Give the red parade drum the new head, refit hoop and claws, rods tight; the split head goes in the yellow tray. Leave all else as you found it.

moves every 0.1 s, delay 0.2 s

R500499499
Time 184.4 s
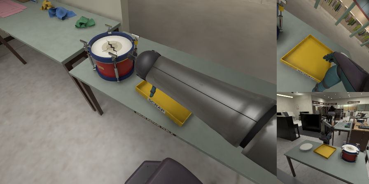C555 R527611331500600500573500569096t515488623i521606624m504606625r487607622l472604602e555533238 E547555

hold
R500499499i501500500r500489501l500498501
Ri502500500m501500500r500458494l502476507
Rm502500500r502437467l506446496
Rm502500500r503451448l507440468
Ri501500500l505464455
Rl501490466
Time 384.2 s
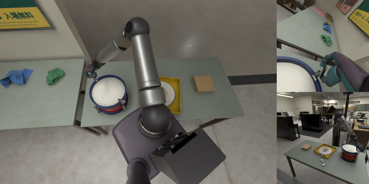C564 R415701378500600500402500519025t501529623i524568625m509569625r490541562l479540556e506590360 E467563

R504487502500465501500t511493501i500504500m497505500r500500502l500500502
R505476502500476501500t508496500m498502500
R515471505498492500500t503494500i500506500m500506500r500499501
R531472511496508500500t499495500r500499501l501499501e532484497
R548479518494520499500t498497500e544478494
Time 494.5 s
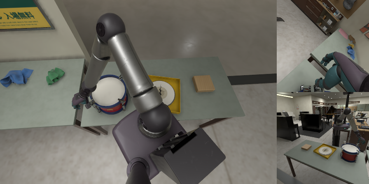C564 R406701320500600500403500475053t517511625i524579625m506579626r490540566l479539559e480577345 E467564

R526499526t496503499
R536499509t495500499
R537500491500501500500t496497500
R527500475t498494500
R512500466t500493501
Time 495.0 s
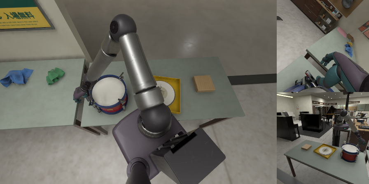C564 R412701329500600500403500476043t514521623i524579625m506579626r490540566l479539559e491578351 E467564

R493500466t502493501
R477500473t504495501
R467499490t506499500
R466499506500501501500t506503500
R475499523t504506500
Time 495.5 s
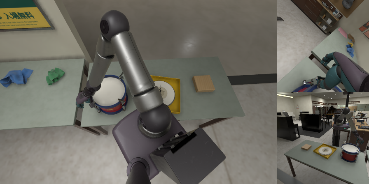C564 R412701319501600500403501477056t511508624i524579625m506579626r490540566l479539559e479573343 E467564

R489498533500501501500t501508500
R508499535t498509500
R524499529t496506500
R534500512500501500500t494502500
R536500494t494498500
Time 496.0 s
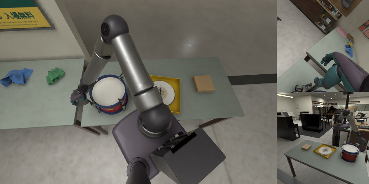C564 R406701328500600500402500478047t520518624i524579625m506579626r490540566l479539559e487579350 E467564

R527500477t496495500
R514500466t499494500
R495499466500501500500t502493500
R480499472t504495501
R468499488t506498501
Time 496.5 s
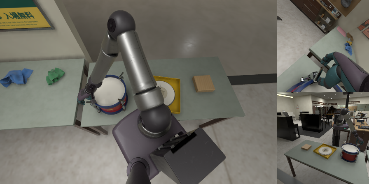C564 R416701323500600500402500479048t510516624i524579625m506579626r490540566l479539559e484573345 E467564

R465499504t506502500
R473499521t505505500
R487499532500501501500t502507500
R506499534t499507500
R522499530t496506500
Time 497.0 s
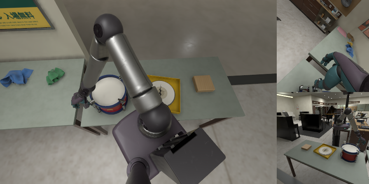C564 R406701322501600500402501480055t519509624i524579625m506579626r490540566l479539559e480576345 E467564

R533499514t494502500
R536500497500501500500t493498500
R528500479t495495500
R516500467t498494500
R496499465t501493500
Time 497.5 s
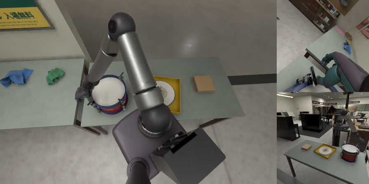C564 R414701329500600500402500481044t513520624i524579625m506579626r490540566l479539559e488575348 E467564

R481499471t504495500
R469499486t506498501
R465499502500501500500t506501501
R472499520t505504501
R485499531t502508500
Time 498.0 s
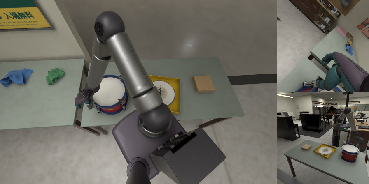C564 R410701319500600500402500481057t513508624i524579625m506579626r490540566l479539559e477573341 E467564

R504499535500501501500t499509500
R520499531t496507499
R532499516t494503499
R537500500t494499500
R530500486t495495500
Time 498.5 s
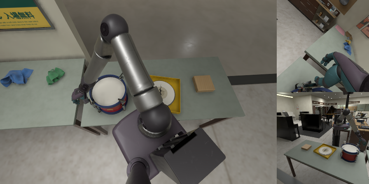C564 R408701330500600500401500483045t519520624i524579625m506579626r490540566l479539559e486577349 E467564

R520500480t499497501m500499500
R511500482500497500500t502502500i500498500m500497499r500500499
R507500488500495500500t504508500i500495500m500495499r500500497l500501498
R507500495500495500500t504513498i499493499m500493498l501500497
R506499498m500495499r500500497l501501497
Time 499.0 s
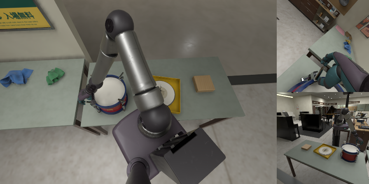C564 R417701325500600500402500481042t511521624i524578625m506577625r490540566l479539559e487574347 E467564

R505499499t504510498i500496499m500496499r500500497l501501498
R504499499500502500500t503505499i500499500m500499500r500500497l500500498
R503499498500513500500t503506499i500499500m500499500r500500497l500500498
R502499499499527500500t503506498i500499500m500499500r500500497l500500498
R499498499500540500500t503510497i500494499m500494499r500501497l500501498
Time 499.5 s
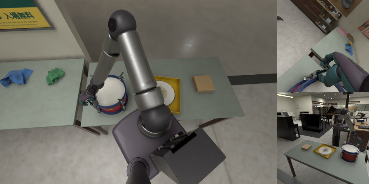C564 R419702325500600500402500479026t513530622i523571624m506571624r491540561l479540555e487574347 E467564

R498498501501548500500t503510498i500493499m500494499l500501498
R497497502502552500500m500495499l500501498
R497497503502554500500t505509498i500497500m500496500r499501499
R498497503502555500500t506510497i500498500l500501499
R498497504502555500500t507508498i500499500r499501499e461497425
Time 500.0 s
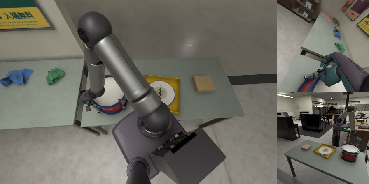C564 R419702325501600498406501534017t511533622i523564623m506567624r491541557l478541552e464564321 E467564

R499498504502552500500t507506499i500502501m499497499r500501499e468501428
R499498504501549501500t508502500i500504501m498498499r500502499e475504436
R500498503501536501500t510501501i500504501m498499500r500501500l500499501e483504453
Rt510500501i500502501m498498500r500500502l501499502
Rt512500502m498499500r500499503l501499503
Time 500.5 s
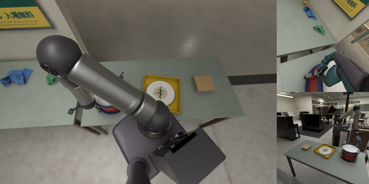C564 R418701326500600499449501586022t504530622i523566624m508568625r490543556l478542551e452563297 E467564

Rt514499502r500499504l501499503
Rm497499500r500499503l500499503
Rr500499503
R504499503501497499500t513499502m498499500
R505498502501485499500t512496502i501503500m498502500r500500502l500500502
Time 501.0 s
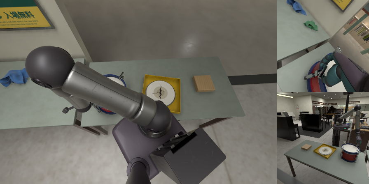C564 R418701326499600500458500591024t501529622i523567625m509568625r490541561l478540555e452563294 E467564

R505498502500472500500t512493502i501506500m498505500r500500502l501499503
R505497501500464500500t511492501i500506500m498507500r500500502
R504492500500465501500t510493500i500504500r500500502
R503484498500472501500t507495500m498503499r500500502l500500501
R505474496500482501500t502491500i500509500m498509499
